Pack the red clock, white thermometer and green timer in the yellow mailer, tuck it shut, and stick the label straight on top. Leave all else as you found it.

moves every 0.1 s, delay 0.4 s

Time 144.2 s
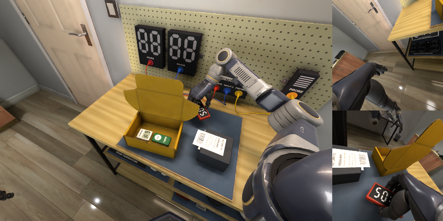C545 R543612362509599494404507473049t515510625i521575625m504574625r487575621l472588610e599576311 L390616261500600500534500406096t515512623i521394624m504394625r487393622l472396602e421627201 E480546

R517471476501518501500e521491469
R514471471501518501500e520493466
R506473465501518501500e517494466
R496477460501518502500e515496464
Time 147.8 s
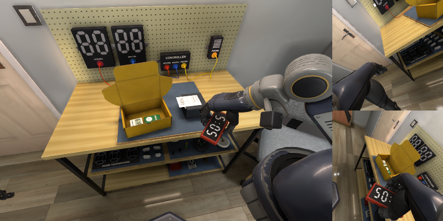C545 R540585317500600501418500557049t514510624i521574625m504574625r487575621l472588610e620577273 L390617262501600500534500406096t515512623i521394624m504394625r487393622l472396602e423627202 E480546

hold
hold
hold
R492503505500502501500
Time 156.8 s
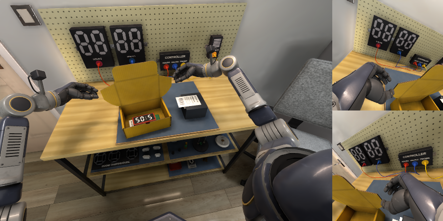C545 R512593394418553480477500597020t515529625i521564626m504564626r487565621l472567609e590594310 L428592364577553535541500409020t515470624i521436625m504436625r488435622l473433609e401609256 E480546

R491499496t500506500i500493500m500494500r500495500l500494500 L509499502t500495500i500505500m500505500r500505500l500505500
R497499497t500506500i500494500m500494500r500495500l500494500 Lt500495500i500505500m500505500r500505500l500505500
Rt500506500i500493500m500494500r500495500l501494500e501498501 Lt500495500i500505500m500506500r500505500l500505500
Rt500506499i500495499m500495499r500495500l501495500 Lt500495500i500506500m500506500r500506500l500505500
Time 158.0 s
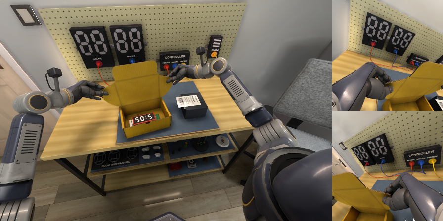C545 R504592391418553480477500597000t515539624i521553626m504553625r487553622l472550609e589594311 L436592367577553535541500409000t515461624i521446625m504446625r487446622l472448609e404609259 E480546

R501499498500503500500t501510497m500498499 L500500497500496500500
R502499495500507500500 L501500495500493500500
R502499492500512500500 L503500492500489500500e503507492
R502499490500515500500 L504500490500485500500e505510491
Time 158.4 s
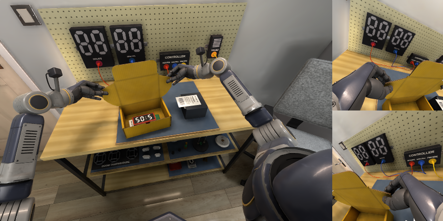C545 R504592391418553480477500597000t515539624i521553626m505553625r487553622l472550609e589594311 L436592367577553535542500409000t515460624i521447625m504447626r488447622l472450609e404609259 E480546

R502499489500517500500i499495498 L505500490500483499500t500489496i500504498
R500500488500518500500i499496498r501497499 L506500491500482499500
R499500488500519500500 L507500491500481500500t500489496i500503499r500504498
R497500488499519501500t501510497 L508500491499481500500
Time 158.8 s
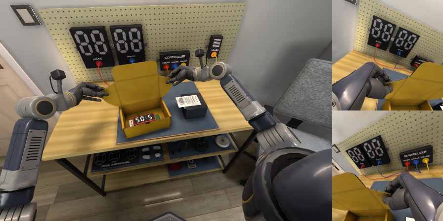C545 R505593389416553494493500600000t515539624i522552626m504553625r487554622l472550609e593596306 L436593365570553547556500417000t515461625i521447625m504446626r487446623l472450609e405613256 E480546

R496500488499518501500 L509500492499481500500
R495500488499518500500e487513502 L510500493500482500500
R494499489500515500500e487510504 L510500493500485500500
R494499489500511500500r501495498 L510500494500488499500
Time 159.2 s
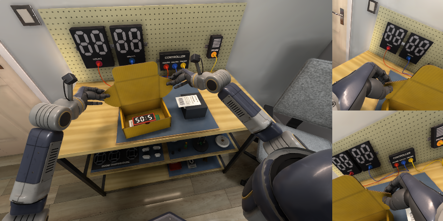C545 R505592385417553518521500598000t515539624i521552625m504554625r487555623l472550609e595600302 L438592362554553565577500436000t515461624i521447625m504446626r487445623l472450609e412618256 E480546

R493500489499510500500 L511499495500490499500
R492500490499510500500t501507498i500497499r501497499 L512499496500491500500t501493498i500503499m500503499r501503499
R490500489499509500500t500502500i500499500m500499500r500499500 L513499497500491500500t500498499i500501499m500501499r500501500
R489500489500508500500t500499500i500500499m500501500r500502501l500501500 L515500497500492500500t500501500i500500499m500499500r500498500l500499500e508494514
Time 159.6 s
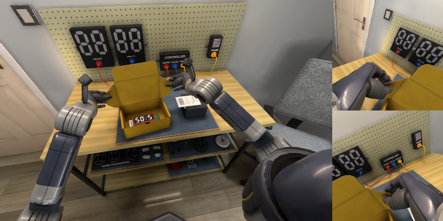C545 R504592382423553536542499591000t515539624i521553625m504554625r487554622l472550609e590605302 L441592360538553576590500456000t515460624i521447625m504446626r487446622l472450609e418619259 E480546

R488500489500506500500t500497500i500501499m500503500r499504500l500503500 L515500498499494500500t500502500i500499500m500497500r500496500l500497500
R488500490499504500500t500496500i500502499m500504500r500506500l500504500 L514500500499496500500t500504500i500498500m500496500r500495500l500496500
R489500492499503500500t500495500i500502500m500505500r500506500l500505500 L512500501500497500500t500505500i500497500m500495500r500494500l500495500
R490500494500503500500t500496500i500503499r500506500l500510500 L511500501500498500500t500505500i500496499m500495500r500494500l500491500
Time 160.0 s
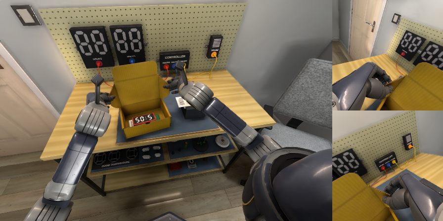C545 R501592378429553547555500584001t515539625i521555626m504554625r488553622l472550609e584607305 L446592359526553581595500469001t515461624i521445625m504446626r487447622l472450609e422618263 E480546

R491501496500502500500m500503500l500508500e492497507 L510500502500498500500
R491501497499502499500r500502499l500507500 L508500503i499499499l500493500
R493500498t500499500 L506500503499500500500
R494501498t500505500i500499500m500497501r500494500l501495500 L505500502t500495500i499500500m500505500r500505500l501505500
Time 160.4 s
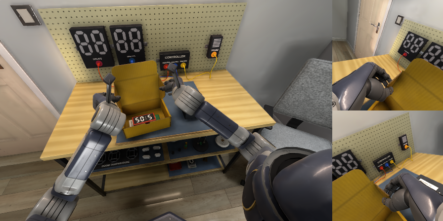C545 R498592375432552551560500580011t515534625i521561626m504559625r487560622l472556609e579608308 L450592359522553582597500475011t515466624i521439626m504441626r487440622l472444609e425617267 E480546

R495501498t500506500m500496501r500495500 Li500499500m500506499r500506500l501506500
Rm500495500r500495500 Lt500495500m500506499r500506500
Rt500505500m500500499r500494500l500494500 L501500500t500495500i501500500m501501499r500506500l500505500
Rt500504498i500496499m500497498r500498500l500499500 Lt500498499i500501500m501502499r500502500l500499500
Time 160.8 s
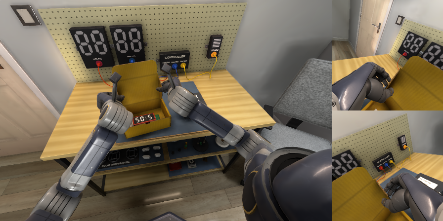C545 R496592375433553553562500578014t515534625i521565626m504560625r487561622l472562609e577607310 L453592360520553582597499477014t515467624i520436625m503440626r487439622l472438609e426615270 E480546

Rt501508497i499494498m500496498l500501500 L501500500500500500500t500494498i500503500m501504499l500499500
Rt501508497i499492498m500494498 Lt501492497i500505499m500505498
Lt501491497m500505498
R497500498 Li500505498
